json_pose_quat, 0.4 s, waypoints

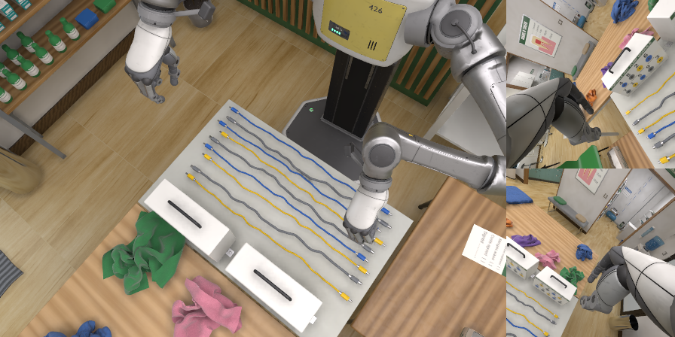R 632 -201 607, 0 0 -100, 100 0 0, 18, tips 14 25 134, 16 72 136, 7 47 81, -11 43 72. L 597 292 347, 2 41 -91, -100 4 0, 18, tips 14 -25 134, 16 -71 136, 7 -47 80, -11 -43 72. Base. Camera 852 227 1252, -25 -26 -93, -56 83 -8
{"right": {"position": [0.632, -0.201, 0.607], "rotation": [0.001, -0.707, -0.707, 0.001], "gripper": 0.018, "thumb": [0.014, 0.025, 0.134], "index": [0.016, 0.072, 0.136], "middle": [0.007, 0.047, 0.081], "ring": [-0.011, 0.043, 0.072]}, "left": {"position": [0.597, 0.292, 0.347], "rotation": [0.153, -0.679, 0.704, 0.145], "gripper": 0.018, "thumb": [0.014, -0.025, 0.134], "index": [0.016, -0.071, 0.136], "middle": [0.007, -0.047, 0.080], "ring": [-0.011, -0.043, 0.072]}, "base": [0.000, 0.000, 0.000]}

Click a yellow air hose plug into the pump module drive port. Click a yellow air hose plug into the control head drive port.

{"right": {"position": [0.631, -0.201, 0.605], "rotation": [0.000, -0.707, -0.707, 0.001], "gripper": 0.012, "thumb": [0.015, 0.030, 0.135], "index": [0.017, 0.069, 0.136], "middle": [0.007, 0.047, 0.080]}, "left": {"position": [0.606, 0.266, 0.255], "rotation": [0.217, -0.658, 0.692, 0.201], "gripper": 0.010, "thumb": [0.015, -0.031, 0.134], "index": [0.017, -0.069, 0.136], "middle": [0.006, -0.047, 0.081], "ring": [-0.011, -0.044, 0.072]}}
